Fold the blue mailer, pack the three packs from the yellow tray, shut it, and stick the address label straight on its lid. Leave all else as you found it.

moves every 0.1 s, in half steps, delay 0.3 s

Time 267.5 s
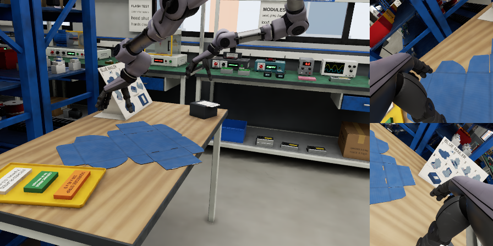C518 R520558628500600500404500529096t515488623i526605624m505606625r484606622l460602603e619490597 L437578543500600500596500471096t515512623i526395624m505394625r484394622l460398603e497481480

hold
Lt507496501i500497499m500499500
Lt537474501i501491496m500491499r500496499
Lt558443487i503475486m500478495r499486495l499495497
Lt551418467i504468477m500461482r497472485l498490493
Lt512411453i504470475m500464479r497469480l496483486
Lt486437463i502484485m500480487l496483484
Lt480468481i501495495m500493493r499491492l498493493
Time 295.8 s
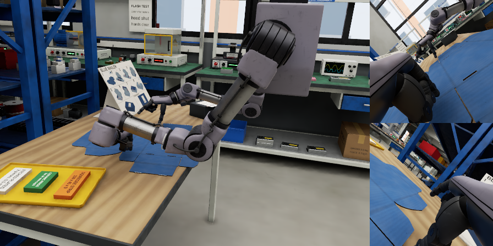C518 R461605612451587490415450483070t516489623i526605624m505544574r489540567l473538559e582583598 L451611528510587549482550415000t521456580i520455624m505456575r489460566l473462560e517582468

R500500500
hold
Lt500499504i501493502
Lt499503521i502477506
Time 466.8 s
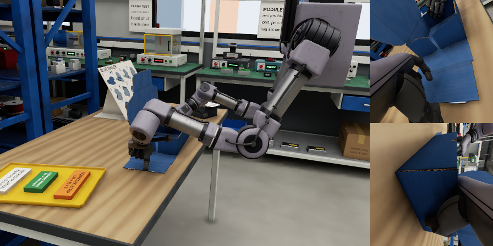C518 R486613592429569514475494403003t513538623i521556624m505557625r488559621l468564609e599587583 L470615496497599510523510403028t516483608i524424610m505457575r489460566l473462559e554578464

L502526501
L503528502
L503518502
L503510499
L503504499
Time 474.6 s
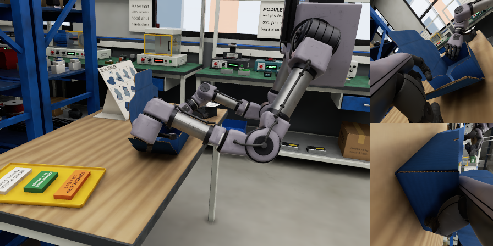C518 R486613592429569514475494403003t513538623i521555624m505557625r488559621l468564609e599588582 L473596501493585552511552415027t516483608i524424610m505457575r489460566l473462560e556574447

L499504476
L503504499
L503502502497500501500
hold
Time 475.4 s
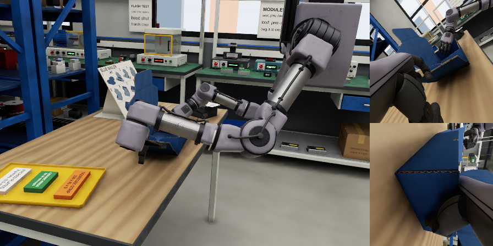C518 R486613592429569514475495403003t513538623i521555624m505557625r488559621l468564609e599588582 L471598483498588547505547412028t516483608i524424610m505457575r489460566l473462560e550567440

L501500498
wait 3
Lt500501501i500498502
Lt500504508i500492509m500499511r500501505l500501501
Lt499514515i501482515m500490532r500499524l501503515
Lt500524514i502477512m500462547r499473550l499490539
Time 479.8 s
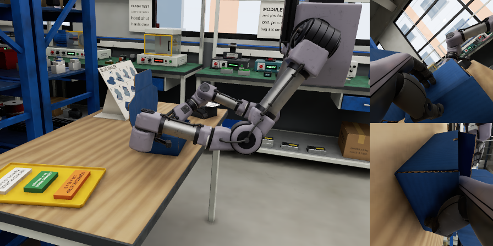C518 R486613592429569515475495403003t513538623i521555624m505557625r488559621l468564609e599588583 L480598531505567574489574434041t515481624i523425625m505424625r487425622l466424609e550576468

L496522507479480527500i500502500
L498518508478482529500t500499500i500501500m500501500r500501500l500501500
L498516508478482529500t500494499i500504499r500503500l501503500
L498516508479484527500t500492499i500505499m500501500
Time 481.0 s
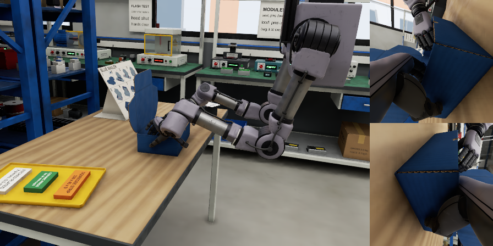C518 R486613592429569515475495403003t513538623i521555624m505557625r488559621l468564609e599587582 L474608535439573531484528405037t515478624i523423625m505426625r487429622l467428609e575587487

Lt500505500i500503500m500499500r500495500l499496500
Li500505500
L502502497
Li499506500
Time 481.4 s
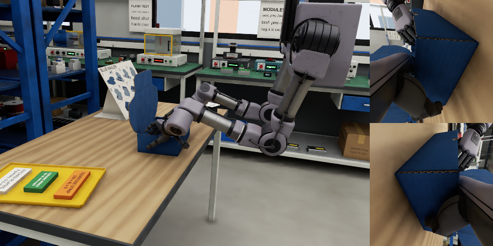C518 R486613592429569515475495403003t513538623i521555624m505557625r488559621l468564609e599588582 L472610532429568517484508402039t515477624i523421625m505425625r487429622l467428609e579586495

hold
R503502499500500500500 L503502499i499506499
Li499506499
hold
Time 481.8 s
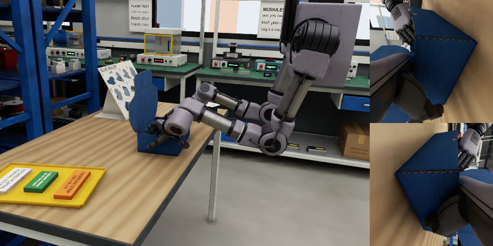C518 R486613592429569515475495403003t513538623i521555624m505557625r488559621l468564609e599588582 L472610532429568516484507402043t515481624i523423626m505425625r487424622l466424609e580586495

hold
Li500505499
R502506501
R502518504501498503500 L497502498
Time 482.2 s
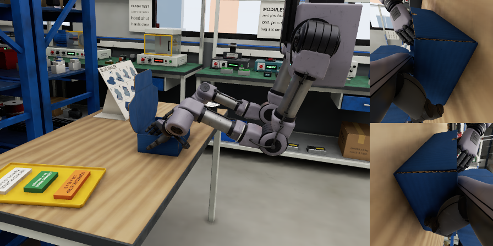C518 R486613592430569515474495403003t513538623i521555624m505557625r488559621l468564609e599588582 L472610532429568516484507401042t515482624i523425625m505425625r487424622l466424609e580587495

R502528504501496506500 L495502497499500502500
Li500504500
hold
hold
hold
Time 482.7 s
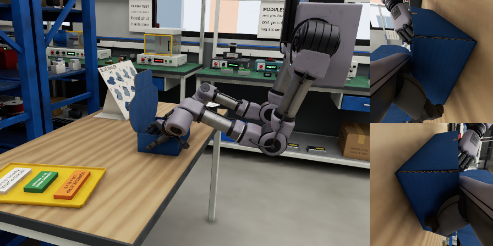C518 R486613592428568514475495403003t513538623i521555624m505557625r488559621l468564609e599587582 L472610532428568516484507401041t515482624i523426625m505425625r487424622l466424609e579586495

L501502498t500498500i500502500m500502500r500503500l501503500
L503502499t500496500i500501500m500505500r500506500l501505500
L503504499i500501500m500505500l501505500
L503504499t500496500i500501500m500505500r501506500l501505500
L503504499m500500499r501506500l501505500
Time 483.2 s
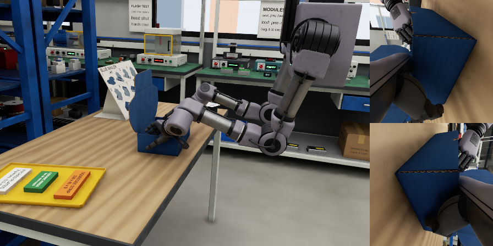C518 R486613592429569515475495403003t513538623i521555624m505557625r488559621l468564609e599587582 L472610532428568516484507401041t515481624i523425625m505425625r487425622l466425609e579586495

L504504498t500497501m500499500r501506500l501505500
Lt500497501r500501499l501505500
L503504499t500496500l501505500
Lt500494500l501505500
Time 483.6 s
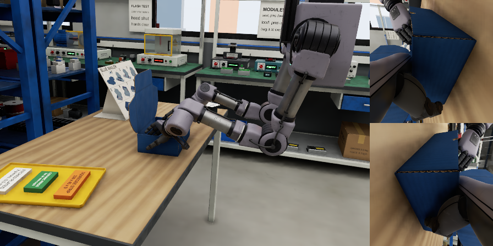C518 R486613592429569515475495403003t513538623i521555624m505557625r488559621l468564609e599587582 L472611532428568516484507401035t515477624i523425626m505428626r487432622l467431609e580586495

Lt500494500r500501500l501505500
Lr500500501l501505500
Lt500495500r500500501l500501500
Lt500495500r500500499
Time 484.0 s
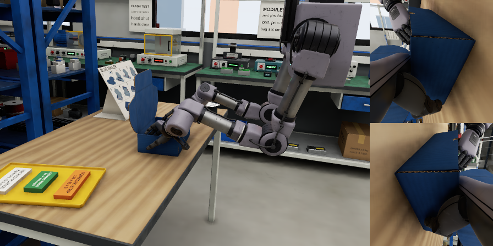C518 R486613592429569515475495403003t513538623i521555624m505557625r488559621l468564609e599587582 L472611532428568516484507401032t515473625i523425626m505427626r487432621l469438609e580587495

L501502494t500495500i500501500r500500499l500499500
L502504489497500501500t500495500
L502502489500500500500t500495500i500501500
L502500492507500497500t500495500r500501500
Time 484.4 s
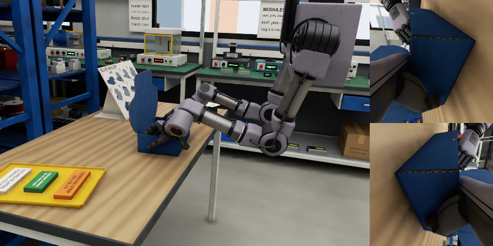C518 R486613592429569515475495403003t513538623i521555624m505557625r488559621l468564609e599587582 L472611532428568516484507401025t515466625i523425626m505427626r487432622l469439610e580586495

L502500492512500496500t500495499r500501500
L501498491517500496500t501491496i499507499m500504499l499494499
L500498493518500497500t503475488i499516497m500509497r500505499
L500498493518500497500t506463477i498524493m500514495r501508498l499497499
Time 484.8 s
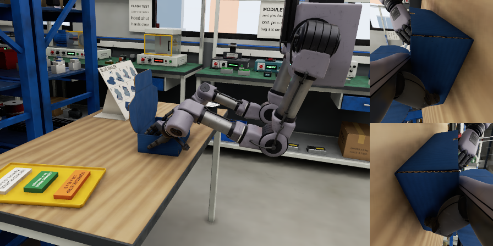C518 R486613592429569515475495403003t513538623i521555624m505557625r488559621l468564609e599587582 L472611531429568517484508402021t515461625i523423626m505426626r487430622l469437610e580587493

L501496491518498497500t506462476i498525493m500515495r501509497l500502500
L501496491518498497500t507464477l501506500
L501496491517498496500
L499494490517498496500i498522494l501506499
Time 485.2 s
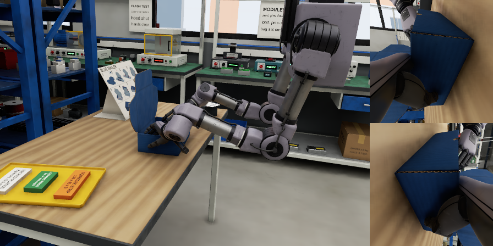C518 R486613592429569514475495403003t513538623i521555624m505557625r488559621l468564609e599588582 L472610531430567526484520403016t514457623i523425626m505426626r487427622l467431609e579588487

L499494490515498498500t509465478r501510497
L497494489517498499500
L497492489515498498500
hold
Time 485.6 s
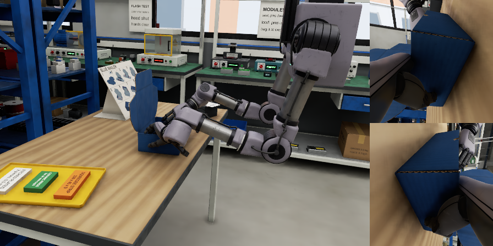C518 R486613592429569514476494403003t513538623i521556624m505557625r488559621l468564609e599587582 L472610530432566533485531406015t512456623i523427625m505426626r487425622l467429610e579588482

hold
L498494492504500500500t510466480i498520495r501510498l502505500
L500496496498502496500t505483492i499510498m500507498r500505499l501503500
L503498502490502489500t499500500i500500499m500500501r500499500l500499500
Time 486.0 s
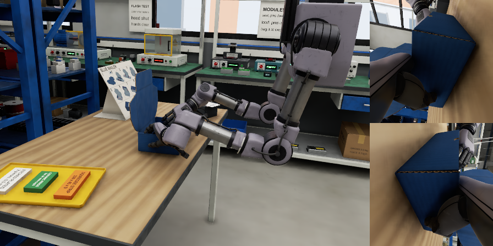C518 R486613592429569514476494403003t513539623i521556625m505557625r488559621l468564609e599587582 L472610530433565537486537408015t512456623i523427625m505425626r487423622l467429609e578588479

L506500506486504484500t499501500i500500499m500499500
L510502511484504483500i500499500r500498500
L511504513483504485500t500499499m500498499r500498500l500498500
L512508515482506487500t501498499i500499501m500498500r500498500l500498500
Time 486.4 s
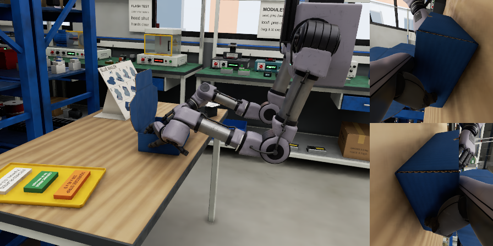C518 R486613592429569514476494403003t513538623i521555624m505557625r488559621l468564609e599587583 L473610530437570533485532406018t512458623i523426625m505425627r487424622l467429609e577588481

L511512513484504492500t502499498i500497500m500496500r500496500l499496500
L509516515486502496500t504497498m500498500r500498500l500498500
L508518514488500500500t504495498
L506516509490500501500t505492498m500502500r500502500l500502500
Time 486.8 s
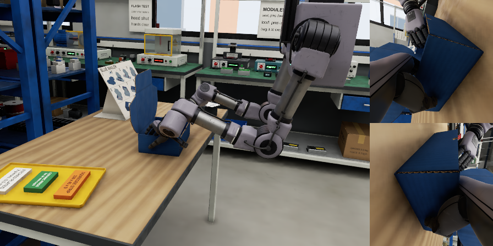C518 R486613592429569514476495403003t513538623i521555624m505557625r488559621l468564609e599587583 L474611532445579526484520403027t509465624i523423626m505423626r486421622l466427609e574586488

L506514506t507499500i500500499m500503499
Lt506501500m500506499r500505499l501504500
Lt504501500m500507499r500505499
R504528505 Lt501494498i500503500m500501499r500506500l500499500
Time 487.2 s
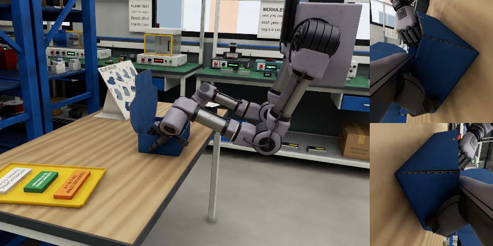C518 R486613592429569514476495403003t513538623i521555624m505557625r488559621l468564609e599587583 L475614533444581519484512402033t510469624i524419626m505422626r486420622l466426609e574585494

Lt501483495i499507500m500501499l500498500
Lt503470489i499514499m500504499r500502500
L503500499t506459480i498520496m500509498
L503500502t507459479i499519496m500511497
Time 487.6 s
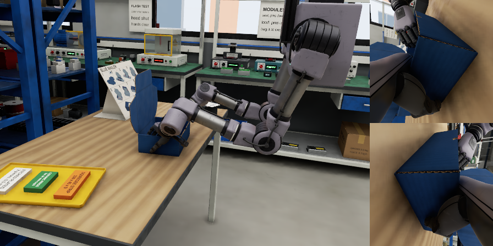C518 R486613592429569514476495403003t513538623i521555624m505557625r488559621l468564609e599587583 L475615533445581519484512402034t513472624i523421625m505425625r487426622l467428609e574585494

L503500502t508461479i499518495m500511497r500501500l500501500
L504500500i499519495r500502500l500502500
L504500498
L502500497m500511497
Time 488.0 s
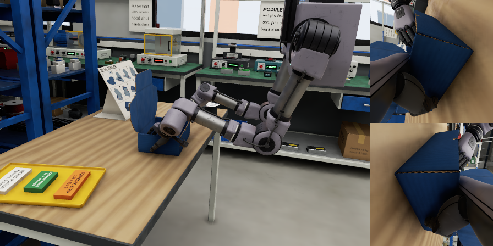C518 R486613592429569514476494403003t513538623i521555624m505557625r488559621l468564609e599588583 L475615532445581519485512402021t512464623i523427625m505428624r487427621l466427609e574586493

L501500494500502500500t507464480
L501500491r500506499
L500500488t507463479i498520494m500513496l501503500
L500500488
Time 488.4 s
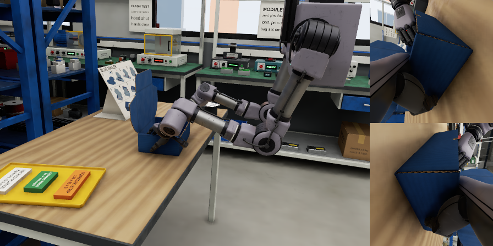C518 R486613592429569514476494403003t513538623i521555624m505557625r488559621l468564609e599588583 L474615532445582518485512402018t512462622i523428625m505429624r487429622l467428609e574586492

hold
Lt507465480i498521494m500514496r500506498
hold
hold
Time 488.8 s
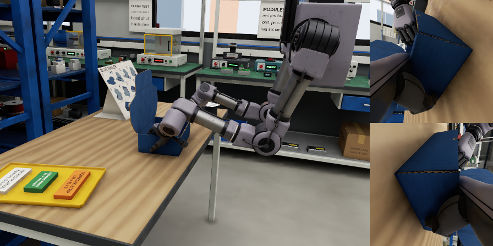C518 R486613592429569514476494403003t513539623i521556624m505558625r488559621l468564609e599587582 L474615531445582518485512402016t512460622i523428625m505429625r487430622l467431609e574586492

Lt506464480m500514496l500502500
hold
L500498488505502503500
L500496488512502500500
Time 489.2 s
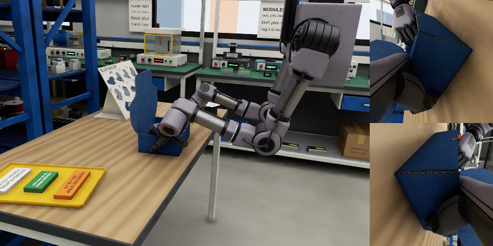C518 R486613592429569514476494403003t513538623i521556624m505557625r488559621l468564609e599587582 L474615531446582518485511402015t512460622i523430624m505430625r487431621l467431609e574586492

L501496487517502499500t506464479m500514495l500502500
L499494486521504501500
L499492483522504502500t509462477i499518494m500512496r500504499
L499492483523506500500
